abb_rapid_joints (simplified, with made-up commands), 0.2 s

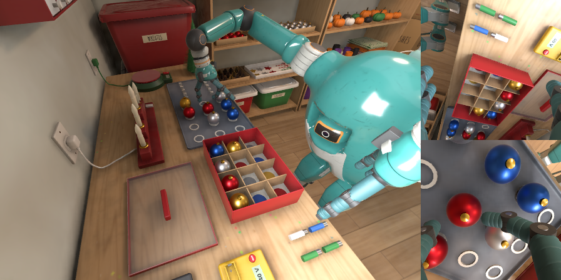R joints 131 94 -99 104 120 -90 -101, 441 -325 90, -19 14 -97, -70 68 23, 102, tips 0 -69 146, 12 -2 138, -12 101 130. L joints 39 132 12 118 -36 77 57, 370 252 221, 9 -24 -97, 95 33 1, 126, tips 0 75 145, 12 -74 147, -12 -74 147. Torso joints 384. Base. Camera 655 364 534, -20 -70 -69, -95 30 -4
T_ROB_R: MoveAbsJ [130.6,93.5,-99.3,104.4,120.4,-90.1,-101.0], v10, fine, tool0;
T_ROB_R: g_MoveTo 101.6;
T_ROB_R: Set_thumb [0.0,-69.2,145.5];
T_ROB_R: Set_index [11.5,-2.0,138.1];
T_ROB_R: Set_middle [-11.5,101.1,129.9];
T_ROB_L: MoveAbsJ [38.5,132.0,12.2,117.7,-35.9,77.3,57.3], v10, fine, tool0;
T_ROB_L: g_MoveTo 126.1;
T_ROB_L: Set_thumb [0.0,75.1,145.4];
T_ROB_L: Set_index [11.5,-74.1,146.5];
T_ROB_L: Set_middle [-11.5,-74.1,146.5];
Set_torso [384.4];
Set_base [0.0,0.0,0.0];

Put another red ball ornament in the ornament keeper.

T_ROB_R: MoveAbsJ [129.2,93.4,-99.6,104.9,119.6,-88.4,-101.1], v30, fine, tool0;
T_ROB_R: g_MoveTo 101.1;
T_ROB_R: Set_thumb [0.0,-68.2,145.5];
T_ROB_R: Set_index [11.5,-2.1,139.1];
T_ROB_R: Set_middle [-11.5,102.2,128.9];
T_ROB_L: MoveAbsJ [38.4,132.1,12.2,117.6,-35.9,77.3,57.3], v10, fine, tool0;
